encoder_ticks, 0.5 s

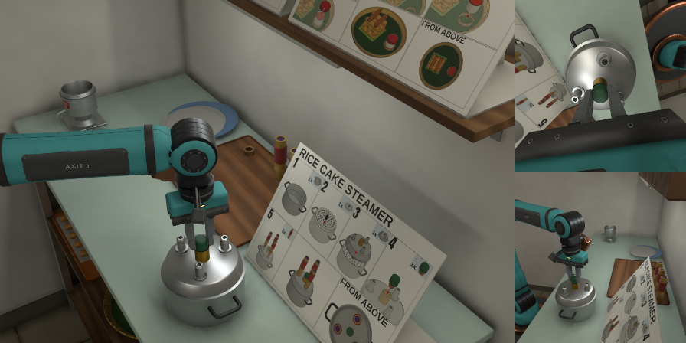R joints 34 -7 99 0 88 -102, 493 -289 166, 0 0 -100, -93 38 0, 26. Camera -17 -1007 968, 55 59 -59, 73 -68 -1
2432,1964,3179,2049,3047,892,26

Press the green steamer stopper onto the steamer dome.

2432,1965,3189,2049,3039,892,0
